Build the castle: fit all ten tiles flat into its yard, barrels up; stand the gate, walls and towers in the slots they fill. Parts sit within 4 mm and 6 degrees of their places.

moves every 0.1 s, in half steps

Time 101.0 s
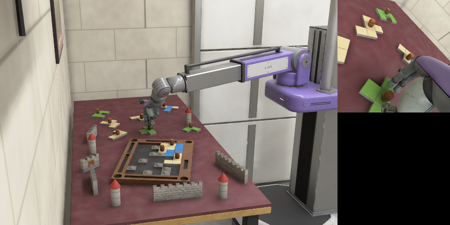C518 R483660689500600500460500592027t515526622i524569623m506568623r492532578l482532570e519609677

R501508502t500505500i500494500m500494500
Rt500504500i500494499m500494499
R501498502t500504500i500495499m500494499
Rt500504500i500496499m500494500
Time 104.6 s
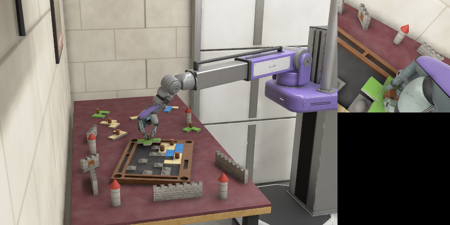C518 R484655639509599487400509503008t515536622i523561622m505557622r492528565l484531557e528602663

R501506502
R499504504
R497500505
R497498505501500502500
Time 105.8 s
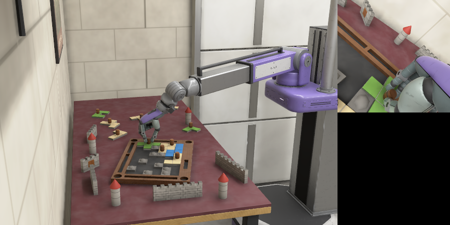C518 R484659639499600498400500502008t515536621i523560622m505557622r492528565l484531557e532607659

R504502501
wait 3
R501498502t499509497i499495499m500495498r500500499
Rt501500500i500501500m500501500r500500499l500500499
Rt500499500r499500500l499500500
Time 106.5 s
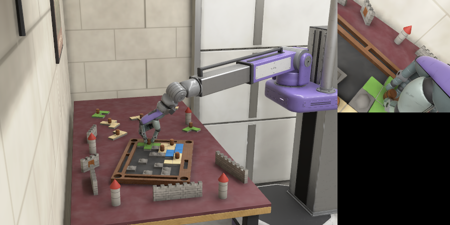C518 R484659639499600498400499502010t515535622i523561623m505558623r493528565l484531557e533608658

R501498502r499500500l500500501
Rt499499500i500501500m500501500r500500501l500500501
Rr501500500
Rt500495500i500505500m500506500l501500501
Rt500493500i500507500m500510500r500500503l500499505
Rt500494500m501509500r499502506l500501509
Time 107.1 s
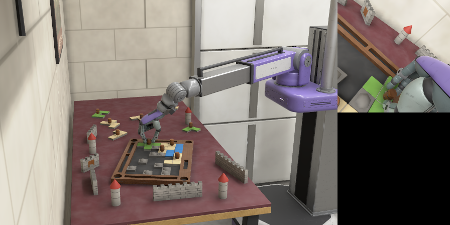C518 R484659639499600498400499502020t515530622i523567623m505564623r493528566l483530558e533608659

Rt500497500m501505500r499502509l499500507
Ri500501500m501501500r499501506
R501494502t500498500m500501500r499500505l500501506
R501482502m500501500r499501504l500502506
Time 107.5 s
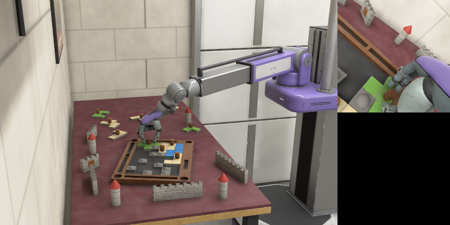C518 R484659639499600498400499502027t515527622i523570623m506569623r492530575l482531565e533608659

R501468504500502500500
R503456521500506500500
R506452545500512500500
R508458578500518500500
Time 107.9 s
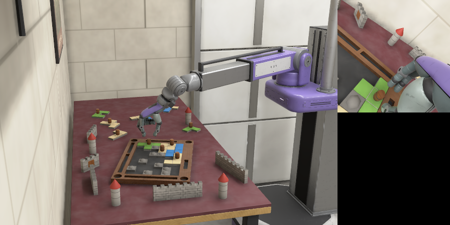C518 R485652643499600498400499506029t515525622i523570623m506570623r491531578l482532570e533601661

R510468603500524500500
R513476618500526500500
R514482623502524500500
R515488621502522500500
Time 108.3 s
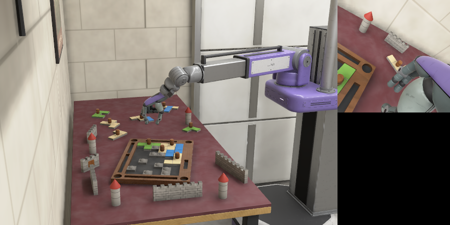C518 R487647665499600498403499522029t515525622i523570623m506570623r491531578l482532570e537597677

R513490620502522499500
R513490620500522498500
R513490620500520500500
R514492623502520500500
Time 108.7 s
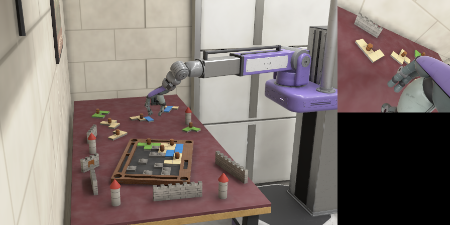C518 R489645689499600498407500537029t515525622i523570623m506570623r491531578l482532570e540596695

R514494623502520499500
R512494622502520499500
R513494620500520500500
R513496620500520500500
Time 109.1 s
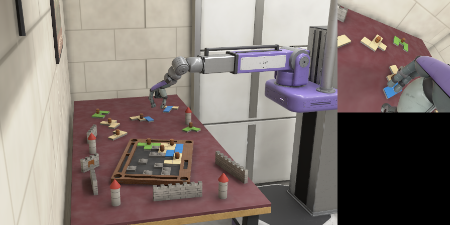C518 R492644714499600499413500549029t515525622i523570623m506570623r491531578l482532570e542595713

R515498621502520500500
R513500620502520499500
R513502620502520499500
R512502622502520499500
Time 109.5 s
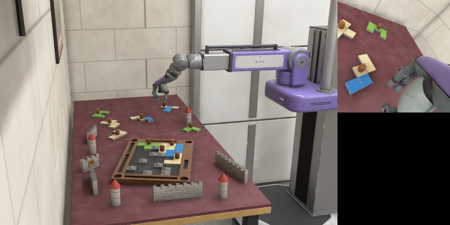C518 R494645738499600499421500561029t515525622i523570623m506570623r491531578l482532570e544595730

R515504621502522500500
R515506621502524500500
R514508616502524500500
R511512608500524498500
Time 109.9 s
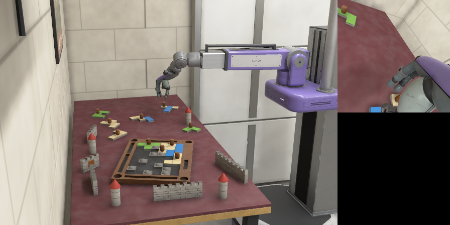C518 R497646762499600500431500573029t515525622i523570623m506570623r491531578l482532570e544596747

R511514593500522498500
R508518572502518500500
R505520548502514500500
R503514523
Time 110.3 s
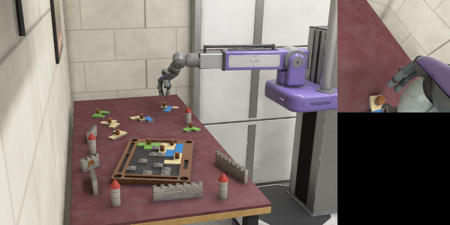C518 R499650778500600500441500581029t515525622i523570623m506570623r491531578l482532570e543599757

hold
hold
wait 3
R500500500
hold
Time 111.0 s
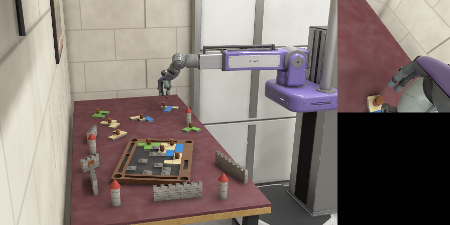C518 R499651778500600500442500582029t515525622i523570623m506570623r491531578l482532570e543600758

hold
hold
R502520500
R502542500
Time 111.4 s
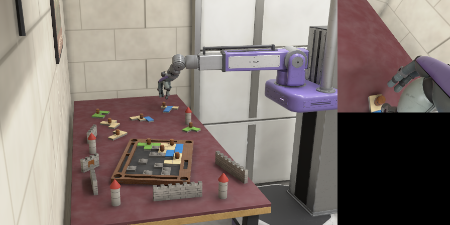C518 R499653778500600500442500582029t515525622i523570623m506570623r491531578l482532570e543601758

R502550500
R500540500t500501500i500501500m500498500
R502528500t500505500i500498500m500495500
R502516500
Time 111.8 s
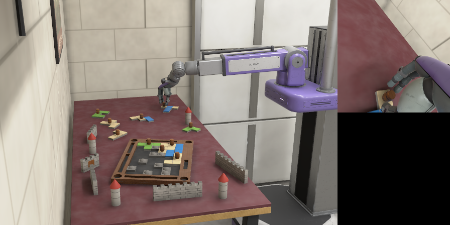C518 R499661778500600500442500582025t515528622i523569623m506567623r491531578l482532570e543608758

R502508500m500495500
R500504500t500504500i500497500m500495500
Rm500495500
Rt500504500i500497500m500495500
